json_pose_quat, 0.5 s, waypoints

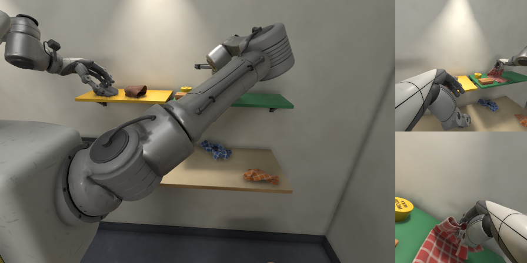R 816 -415 416, 44 -7 -90, 89 -14 44, 0, tips 19 51 132, 27 60 136, 6 57 134, -11 53 132. L 524 6 460, 18 -64 -74, -97 1 -24, 50, tips 13 -18 134, 25 -83 136, 6 -84 135, -11 -84 132. Base. Camera -193 -364 622, 91 4 -42, 5 -100 2
{"right": {"position": [0.816, -0.415, 0.416], "rotation": [0.174, 0.741, 0.632, 0.146], "gripper": 0.000, "thumb": [0.019, 0.051, 0.132], "index": [0.027, 0.060, 0.136], "middle": [0.006, 0.057, 0.134], "ring": [-0.011, 0.053, 0.132]}, "left": {"position": [0.524, 0.006, 0.460], "rotation": [0.161, 0.625, -0.693, 0.320], "gripper": 0.050, "thumb": [0.013, -0.018, 0.134], "index": [0.025, -0.083, 0.136], "middle": [0.006, -0.084, 0.135], "ring": [-0.011, -0.084, 0.132]}, "base": [0.000, 0.000, 0.000]}

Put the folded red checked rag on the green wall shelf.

{"right": {"position": [0.792, -0.413, 0.404], "rotation": [0.177, 0.735, 0.637, 0.154], "thumb": [0.022, 0.078, 0.117], "index": [0.021, 0.038, 0.125], "middle": [0.006, 0.048, 0.130], "ring": [-0.011, 0.054, 0.132]}, "left": {"position": [0.524, 0.005, 0.460], "thumb": [0.013, -0.018, 0.135]}}
